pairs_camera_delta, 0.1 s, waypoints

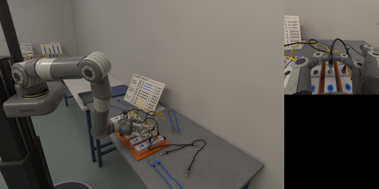R 3 185 1034, 86 -4 52, 49 36 -79, 0, tips 0 -13 158, 30 95 176, 0 9 161, -30 95 176. Base. Camera 1619, 3 -91 -41

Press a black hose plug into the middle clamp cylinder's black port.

position x=+20 y=+32 z=+28 rotation rx=+3.2 ry=+1.8 rz=-5.1 grip=+1 thumb thumb_x=+0 thumb_y=+16 thumb_z=-11 index index_x=+0 index_y=+0 index_z=+0 middle middle_x=+0 middle_y=-26 middle_z=-20 ring ring_x=+0 ring_y=+0 ring_z=+0 | base forward=-1 left=+0 turn_left=+0.0
